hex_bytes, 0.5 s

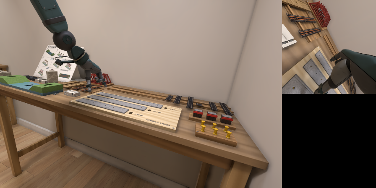R -198 158 615, 32 94 -10, 38 -3 92, 71, tips 15 -11 123, 15 105 124, 7 44 74. Base. Camera 226, 2 27 96, 100 -8 0

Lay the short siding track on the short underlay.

67FA8982A812A05B2161C7FF85980F80179C8198008007F2800800800
